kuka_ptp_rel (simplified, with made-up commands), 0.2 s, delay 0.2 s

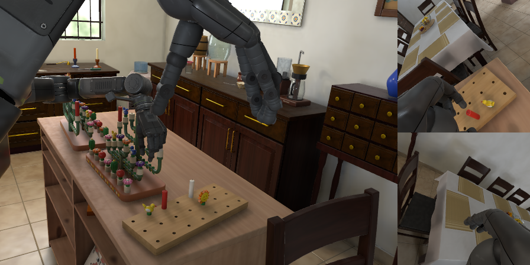R joints 116 54 -62 91 -97 109 -146, 439 -319 534, 0 0 -100, 100 0 0, 96, tips 15 -12 123, 21 106 124, 4 106 125, -13 107 122, -28 104 102. L joints 44 73 -38 107 103 -72 -37, 399 310 197, -2 -1 -100, -44 90 0, 21, tips 15 -22 124, 16 -72 125, 7 -44 74, -10 -40 66, -21 -39 60. Torso joints 375. Base. Camera 352 -688 637, 19 92 -34, 98 -17 8

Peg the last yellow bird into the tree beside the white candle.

L: PTP_REL {A1 -0.75, A2 -4.07, A3 -2.04, A4 -1.41, A5 -2.59, A6 0.42, A7 -2.99}
L: GRIP(20.7)
